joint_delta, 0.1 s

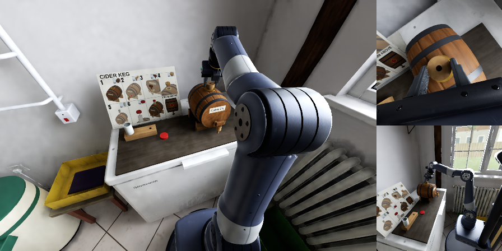R joints 7 18 57 0 74 0, 590 -66 249, 51 -7 -86, -13 -99 0, 42. Torso joints 322. Base. Head -10 42. Camera 23 139 505, 73 -12 -67, -17 -99 0

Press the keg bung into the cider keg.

R501500504500496500490 B500500500 E500500
